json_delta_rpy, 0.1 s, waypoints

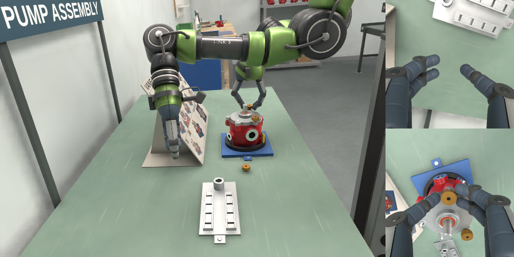R 345 36 977, -1 -1 -100, -100 3 1, 21, tips 0 -22 145, 12 16 146, -12 16 146. L 496 398 1003, 0 0 -100, -36 93 0, 30, tips 0 24 145, 12 -23 147, -12 -23 146. Base. Camera 280 959 1319, 26 -87 -41, -97 -24 -9

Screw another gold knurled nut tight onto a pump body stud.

{"right": {"position": {"x": 1.6, "y": 0.4, "z": 1.2}, "rotation": {"roll": 0.6, "pitch": -0.7, "yaw": 33.0}, "grip": 0.15, "thumb": {"thumb_x": 0.0, "thumb_y": 3.0, "thumb_z": 1.0}, "index": {"index_x": 0.0, "index_y": 0.6, "index_z": -0.1}, "middle": {"middle_x": 0.0, "middle_y": -1.1, "middle_z": 0.8}}, "left": {"position": {"x": 0.1, "y": 0.1, "z": -0.2}, "thumb": {"thumb_x": 0.0, "thumb_y": 0.1, "thumb_z": 0.0}, "index": {"index_x": 0.0, "index_y": 0.2, "index_z": -0.1}, "middle": {"middle_x": 0.0, "middle_y": -0.1, "middle_z": -0.1}}, "base": {"forward": -0.1, "left": 0.0, "turn_left": 0.0}}
